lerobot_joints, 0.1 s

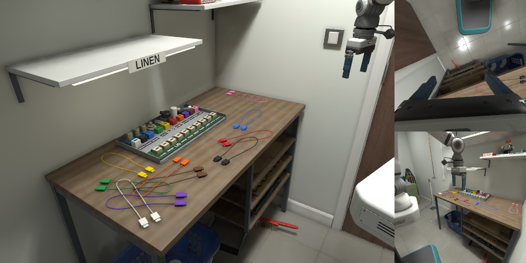R joints 32 10 113 0 57 -31, 427 -229 333, 0 0 -100, 1 100 0, 110. Torso joints 586. Base. Camera -80 834 651, 73 -50 -47, -58 -81 -4
{"j1.pos": 31.8, "j2.pos": 9.5, "j3.pos": 113.3, "j4.pos": 0.1, "j5.pos": 57.3, "j6.pos": -31.4, "grip.pos": 100, "t1.pos": 586.0, "forward.pos": 0.0, "left.pos": 0.0, "turn_left.pos": 0.0}

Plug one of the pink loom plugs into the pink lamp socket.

{"j1.pos": 31.5, "j2.pos": 9.5, "j3.pos": 113.4, "j4.pos": 0.1, "j5.pos": 57.1, "j6.pos": -31.5, "grip.pos": 100, "t1.pos": 586.0, "forward.pos": 3.2, "left.pos": -0.8, "turn_left.pos": -0.5}
